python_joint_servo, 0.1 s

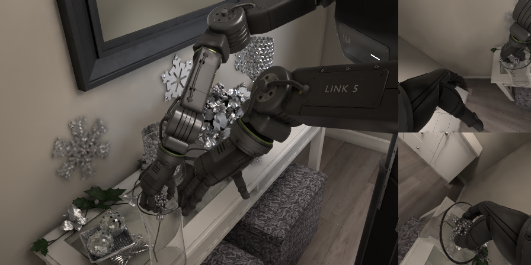R joints 73 3 -110 62 54 -47 44, 575 42 958, -4 -24 -97, 83 53 -16, 29, tips 13 18 104, 20 58 105, 5 62 105, -9 36 47, -19 35 43. L joints 107 65 -124 127 46 -57 78, 479 242 1130, 0 0 -100, -100 0 0, 81, tips 13 10 103, 18 -89 104, 3 -90 105, -11 -90 102, -24 -88 86. Torso joints 918. Camera 545 682 1525, -9 -85 -52, -99 13 -5
right.servo_j([1.280, 0.049, -1.927, 1.079, 0.951, -0.829, 0.770])
right.gripper.move(0.029)
right.move_thumb(0.013, 0.018, 0.104)
right.move_index(0.020, 0.058, 0.105)
right.move_middle(0.005, 0.062, 0.105)
right.move_ring(-0.009, 0.036, 0.047)
right.move_little(-0.019, 0.035, 0.043)
left.servo_j([1.870, 1.134, -2.169, 2.215, 0.799, -1.000, 1.366])
left.gripper.move(0.081)
left.move_thumb(0.013, 0.010, 0.103)
left.move_index(0.018, -0.089, 0.104)
left.move_middle(0.003, -0.090, 0.105)
left.move_ring(-0.011, -0.090, 0.102)
left.move_little(-0.024, -0.088, 0.086)
torso.move(0.918)

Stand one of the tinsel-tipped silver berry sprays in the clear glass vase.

right.gripper.move(0.032)
right.move_thumb(0.013, 0.017, 0.104)
right.move_index(0.020, 0.061, 0.105)
right.move_middle(0.005, 0.064, 0.105)
right.move_little(-0.018, 0.035, 0.043)
